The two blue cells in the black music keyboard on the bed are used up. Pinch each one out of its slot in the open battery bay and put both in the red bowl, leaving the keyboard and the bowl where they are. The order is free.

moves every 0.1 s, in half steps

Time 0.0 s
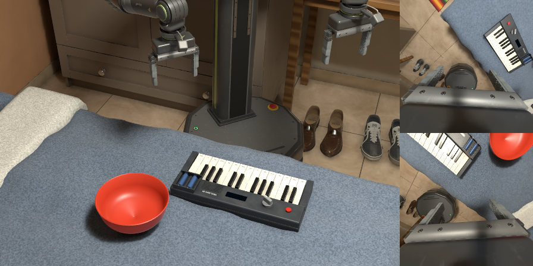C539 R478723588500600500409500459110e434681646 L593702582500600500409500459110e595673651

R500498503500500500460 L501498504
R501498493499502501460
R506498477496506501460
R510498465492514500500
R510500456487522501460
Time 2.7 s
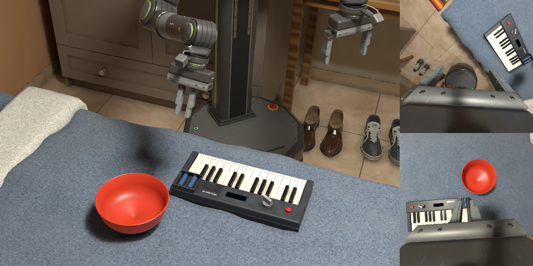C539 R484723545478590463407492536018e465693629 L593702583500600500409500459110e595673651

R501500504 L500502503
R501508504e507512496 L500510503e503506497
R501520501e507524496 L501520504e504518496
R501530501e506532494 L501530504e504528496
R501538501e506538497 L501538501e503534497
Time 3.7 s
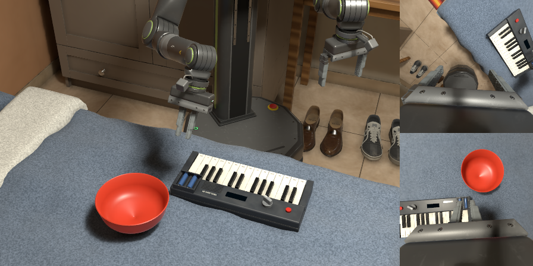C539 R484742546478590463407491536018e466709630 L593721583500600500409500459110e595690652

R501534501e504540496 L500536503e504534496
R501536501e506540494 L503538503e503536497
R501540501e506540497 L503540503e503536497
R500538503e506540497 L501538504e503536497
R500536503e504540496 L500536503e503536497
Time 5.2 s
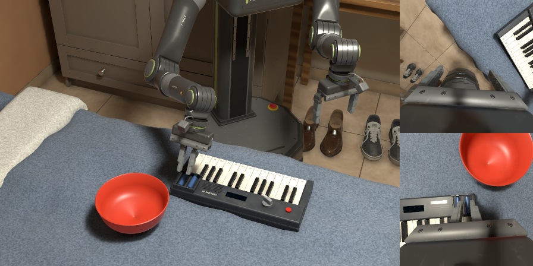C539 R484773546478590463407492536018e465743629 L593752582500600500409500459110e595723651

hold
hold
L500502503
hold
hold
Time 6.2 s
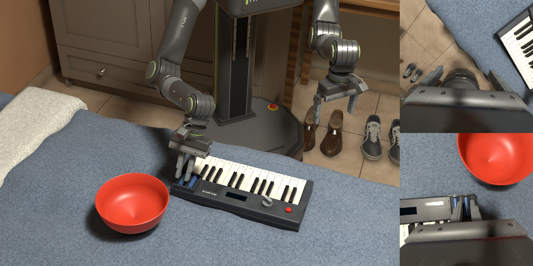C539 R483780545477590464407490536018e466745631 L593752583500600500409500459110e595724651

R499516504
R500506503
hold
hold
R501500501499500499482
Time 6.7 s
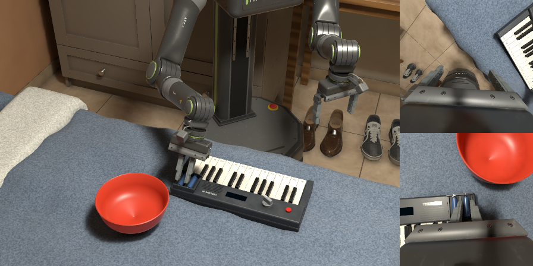C539 R483782546477590463407490536018e466746631 L593752583500600500409500459110e595724651

hold
hold
hold
hold
hold
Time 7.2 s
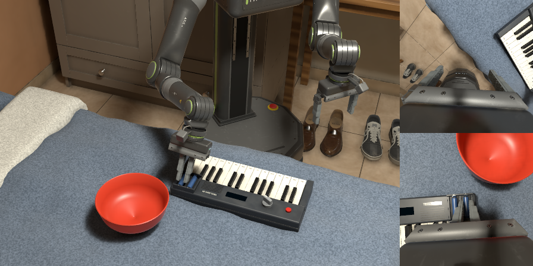C539 R483782546477590463407491536012e466746632 L593752583500600500409500459110e595724651

hold
hold
R500486500
R499470501
R494446497
R484434493
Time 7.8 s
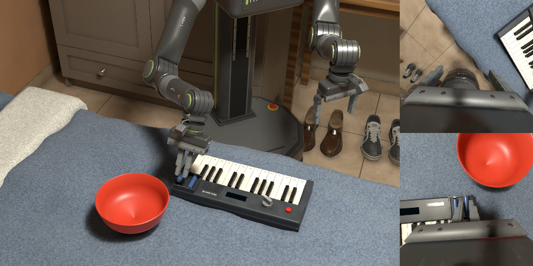C539 R482774545477590463407491535012e464744630 L593752582500600500409500459110e595724651

R459440479500500497500
R432454460499500493500
R415472451497500491500
R410486449496500493500
R413494449497500494500
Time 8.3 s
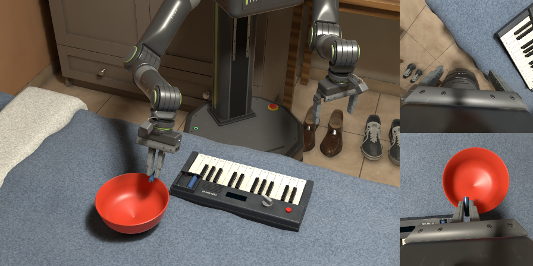C539 R461766532483591462407497536012e451729624 L593752582500600500409500459110e595724651

R421500454497500494500
R438502466
R458504480
R480502491
hold
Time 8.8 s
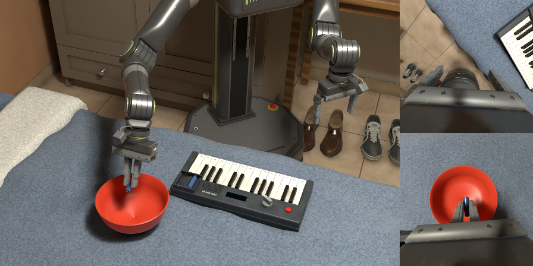C539 R449767525485591461407500536012e449723620 L593752583500600500409500459110e595724651

hold
hold
R500512500
R499530496
R497552491
R496568487497500500500
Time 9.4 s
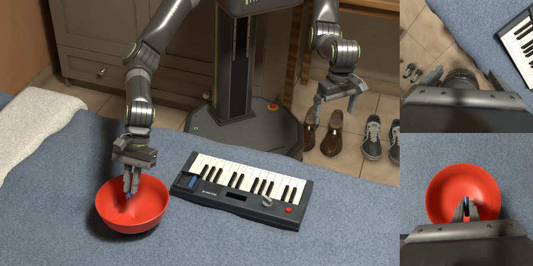C539 R448774524485591461407500536012e452725619 L593752583500600500409500459110e595724651

R497566489
R497554491
R497538494
R500526497500500500510
R500510500500500500506
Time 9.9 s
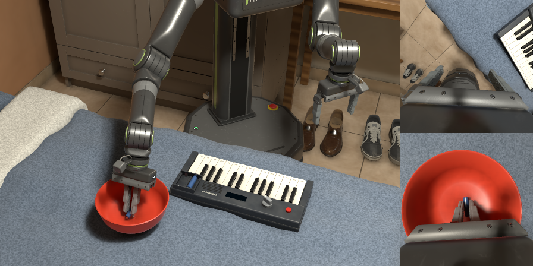C539 R447789521485590460407500536012e459727615 L593752583500600500409500459110e595724651

hold
hold
hold
hold
hold
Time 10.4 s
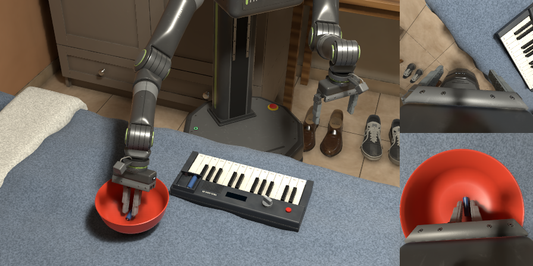C539 R447789521485590460407500536018e460727615 L593752583500600500409500459110e595724651

hold
R501480507
R503460511
R506434517
R511416523499500499500
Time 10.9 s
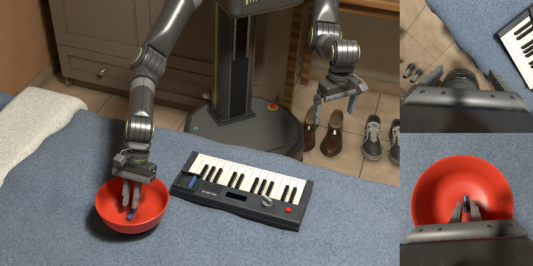C539 R448781522485590460407500536018e455726618 L593752582500600500409500459110e595724651

R530414530
R552428539499500496500
R575458544497500494500
R590488546499500493500
R596506546500500494500
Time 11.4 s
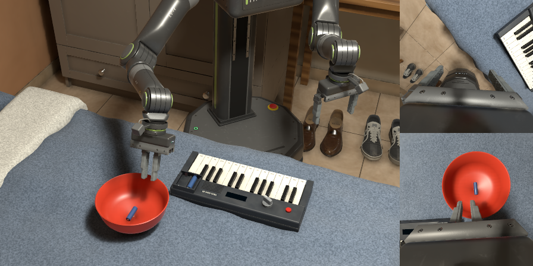C539 R463767533488590458407504535018e449729625 L593752583500600500409500459110e595724651

R597512544499500496500
R593518543499500496500
R583520539500500494500
R561522530499498496500
R535520519
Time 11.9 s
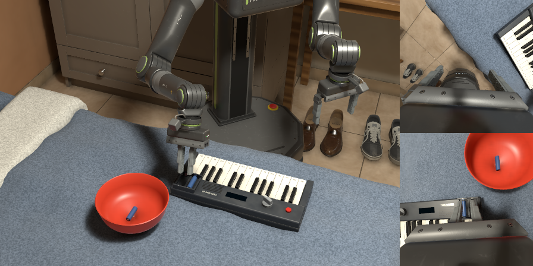C539 R486772543492590457407508535018e459741630 L593752583500600500409500459110e595724651

R517512509
hold
hold
hold
hold
R501508501500502500500
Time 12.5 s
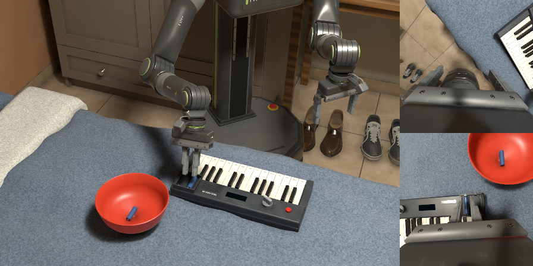C539 R488774544492590457407509535018e461743631 L593752583500600500409500459110e595724651

R501520499501502499500
R503526497
R504526499
R504522501
R501514501
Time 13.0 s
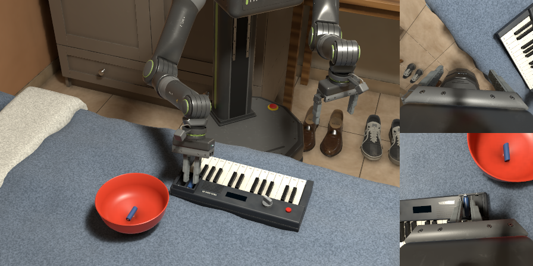C539 R489781543493590458407509536018e464745632 L593752583500600500409500459110e595724651

R500506503
hold
hold
R501500504500500500482
hold
hold
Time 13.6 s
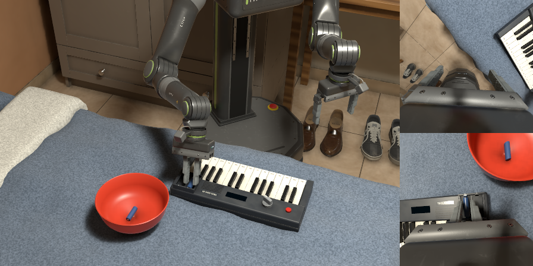C539 R489782543493590457407509536018e464745632 L593752583500600500409500459110e595724651

hold
hold
R500500503
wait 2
R500486503
R499472501
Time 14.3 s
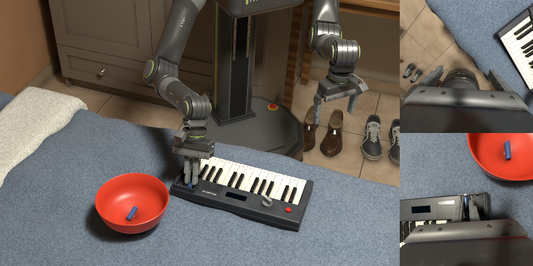C539 R489781543493590458407509536012e464745632 L593753582500600500409500459110e595724651

R493450496
R482438490500500503500 L501496504
R453448476501500504500
R425462459503500506500
R410476451501500507500
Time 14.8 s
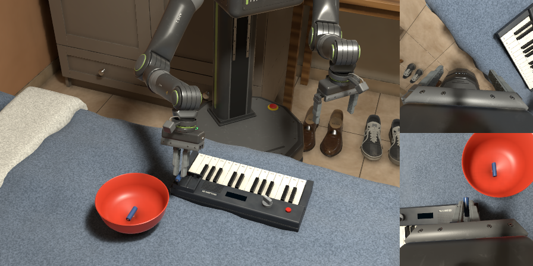C539 R481770539491591459407507536012e457736626 L593752583500600500409500459110e595724651

R408486450501500507500
R411492453501500507500
R418492457501500507500
R438494469
R461496480500500503500
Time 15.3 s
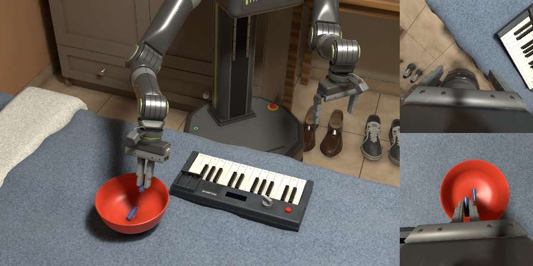C539 R456767524486591461407501536012e453725618 L593752583500600500409500459110e595724651

R480496491
R494496500
hold
hold
R500512500
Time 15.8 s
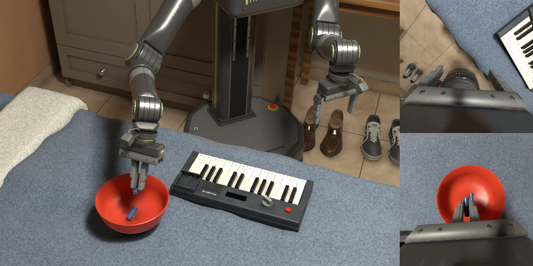C539 R454767523485591461407500536012e453724617 L593752583500600500409500459110e595724651

R499528496
R497548491
R497562489499500501500
R497562491
R499550493497498500500
